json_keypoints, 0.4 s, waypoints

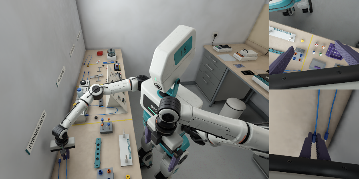R 652 -220 43, 13 -4 -99, 95 -30 13, 13. L 306 213 409, 0 0 -100, 0 100 0, 128. Base. Camera 564 399 985, -45 -63 -63, -82 57 2
{"right": {"points": [636.6, -215.7, 161.5, 636.3, -215.4, 40.4, 667.4, -225.2, 44.7]}, "left": {"points": [306.5, 213.1, 529.4, 306.5, 287.1, 409.4, 306.5, 139.1, 409.3]}, "base": [0.0, 0.0, 0.000]}

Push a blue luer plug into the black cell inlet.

{"right": {"points": [640.7, -188.9, 250.6, 663.1, -188.4, 132.2, 681.6, -194.1, 137.4]}, "left": {"points": [305.9, 213.6, 529.4, 305.9, 287.6, 409.4, 305.9, 139.6, 409.4]}, "base": [0.1, 0.0, 0.000]}
